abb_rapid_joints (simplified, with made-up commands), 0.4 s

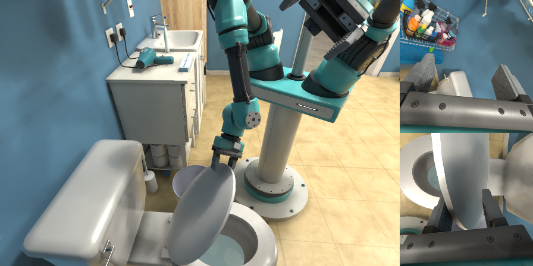R joints -21 64 105 50 -29 92, 601 4 315, 56 11 -82, 66 -66 36, 49. L joints -18 16 114 34 -33 172, 653 189 799, 98 -7 -18, 6 -80 60, 94. Camera 1040 284 868, -60 -52 -61, -64 77 -2
T_ROB_R: MoveAbsJ [-20.7,64.5,105.5,49.8,-28.7,92.2], v10, fine, tool0;
T_ROB_R: g_MoveTo 48.9;
T_ROB_L: MoveAbsJ [-17.8,15.8,114.1,33.6,-32.5,171.6], v10, fine, tool0;
T_ROB_L: g_MoveTo 94.0;

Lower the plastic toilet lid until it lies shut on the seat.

T_ROB_R: MoveAbsJ [-26.7,74.6,101.0,55.1,-32.9,86.4], v300, fine, tool0;
T_ROB_R: g_MoveTo 61.1;
T_ROB_L: MoveAbsJ [-17.8,15.8,114.2,33.5,-32.5,171.7], v10, fine, tool0;
